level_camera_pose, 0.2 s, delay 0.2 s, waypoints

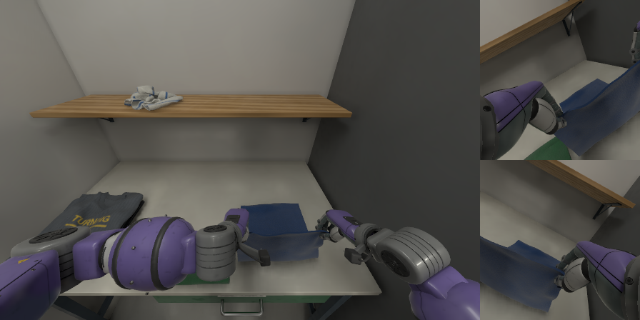R 250 459 272, -14 98 17, 0 -17 99, 0, tips 16 45 123, 24 56 126, 4 52 124, -12 49 122. L 15 454 271, 16 97 15, -10 17 -98, 0, tips 15 -41 124, 16 -56 125, 4 -53 124, -12 -49 122. Base. Head 0 34. Camera 1452, 0 56 83, 100 0 0
R562615318486598517500483599000t500500500i500500500m500500500r500500500 L504613318516597515490517402000t500500500i500500500m500500500r500500500 B500500500 E500500

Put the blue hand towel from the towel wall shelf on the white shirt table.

R564628317486598511500489599000t503523488i496481491m501495498r500501500 L505627316516598509490511401000t504472486i503519492m500506497r500499500
